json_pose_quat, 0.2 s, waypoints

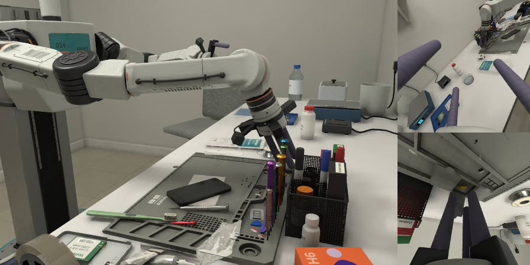R 906 -147 43, 38 24 -90, -92 18 -34, 28. L 591 286 241, 75 -66 -7, -65 -70 -30, 116. Camera 1002 -919 327, -38 88 -27, 92 39 -2
{"right": {"position": [0.906, -0.147, 0.043], "rotation": [0.226, -0.641, 0.733, -0.035], "gripper": 0.028}, "left": {"position": [0.591, 0.286, 0.241], "rotation": [0.143, 0.638, -0.358, 0.667], "gripper": 0.116}}

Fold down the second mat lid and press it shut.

{"right": {"position": [0.923, -0.154, 0.091], "rotation": [0.286, -0.634, 0.692, -0.192]}, "left": {"rotation": [0.142, 0.637, -0.359, 0.667]}}
